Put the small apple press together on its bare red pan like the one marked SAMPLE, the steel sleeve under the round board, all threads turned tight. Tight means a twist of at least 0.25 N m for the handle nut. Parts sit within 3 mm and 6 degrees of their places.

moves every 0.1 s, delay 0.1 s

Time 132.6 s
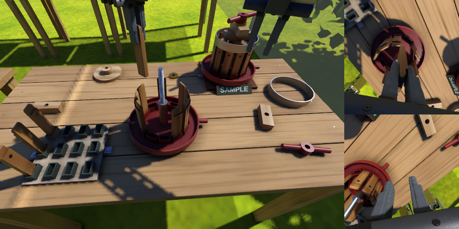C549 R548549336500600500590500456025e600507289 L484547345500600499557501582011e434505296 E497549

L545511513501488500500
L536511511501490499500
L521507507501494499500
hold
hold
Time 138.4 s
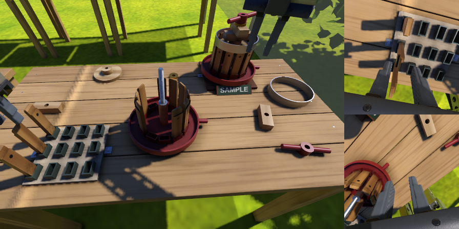C549 R548549336500600500590500456025e600507289 L402578307500600500600500507032e371527242 E497549

hold
hold
hold
L500513500
L500525499
L500530499
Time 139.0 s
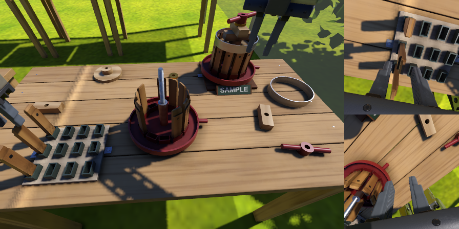C549 R548549336500600500590500456025e600507289 L402584307500600500600500507032e371528242 E497549

L500527499e501501501
L500518500
L500507500
L500502500
hold
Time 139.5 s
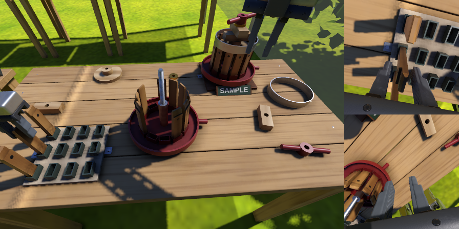C549 R548550336500600500590500456025e600507289 L402592307500600500600500507032e371529242 E497549

L500500500500500500468
hold
hold
hold
L500498500
L500489500
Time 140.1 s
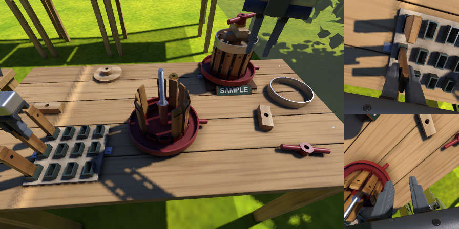C549 R548550336500600500590500456025e600507289 L402592307500600500600500507011e371529242 E497549

L502478501
L510470505500505500500
L519466510500510500500
L525463513499512500500
L528461515499513500500e510483527
